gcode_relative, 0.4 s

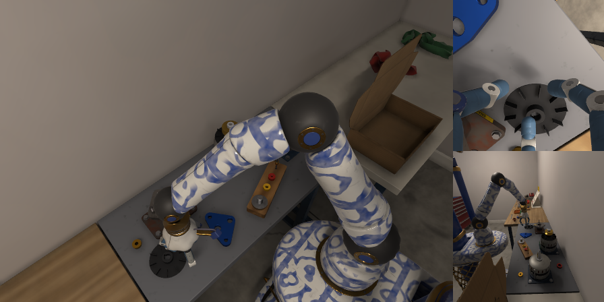R 404 262 58, 0 0 -100, -16 99 0, 50, tips 0 -33 146, 28 16 147, -28 16 147. Base. Camera 106 391 836, 45 -46 -77, -73 -69 -2

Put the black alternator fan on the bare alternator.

G91 G1 X29.1 Y36.9 Z-0.4 A0.0 B0.0 C-1.1 S49.7
